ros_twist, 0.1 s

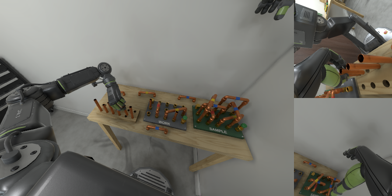R 551 -180 522, 0 0 -100, 100 -4 0, 96, tips 15 -12 123, 21 106 124, 4 106 125, -13 107 122, -28 104 102. L 380 267 106, 14 -48 -86, 94 33 -3, 8, tips 15 -33 124, 24 -58 126, 6 -55 124, -10 -40 61, -21 -40 55. Base. Camera 99 27 559, 64 22 -74, 32 -95 0

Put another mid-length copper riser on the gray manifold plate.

right_twist: {linear: {x: 0.000, y: 0.000, z: 0.000}, angular: {x: 0.00, y: 0.00, z: 0.00}}
right_gripper: {position: 0.096}
right_thumb: {thumb_x: 0.000, thumb_y: 0.000, thumb_z: 0.000}
right_index: {index_x: 0.000, index_y: 0.000, index_z: 0.000}
right_middle: {middle_x: 0.000, middle_y: 0.000, middle_z: 0.000}
right_ring: {ring_x: 0.000, ring_y: 0.000, ring_z: 0.000}
right_little: {little_x: 0.000, little_y: 0.000, little_z: 0.000}
left_twist: {linear: {x: 0.004, y: -0.008, z: 0.227}, angular: {x: 0.00, y: 0.00, z: 0.05}}
left_gripper: {position: 0.000}
left_thumb: {thumb_x: 0.004, thumb_y: -0.016, thumb_z: -0.005}
left_index: {index_x: -0.006, index_y: 0.013, index_z: -0.004}
left_middle: {middle_x: -0.003, middle_y: 0.011, middle_z: -0.006}
left_ring: {ring_x: 0.000, ring_y: 0.000, ring_z: 0.000}
left_little: {little_x: -0.003, little_y: 0.001, little_z: -0.013}
cmd_vel: {linear: {x: 0.000, y: 0.000}, angular: {z: 0.00}}
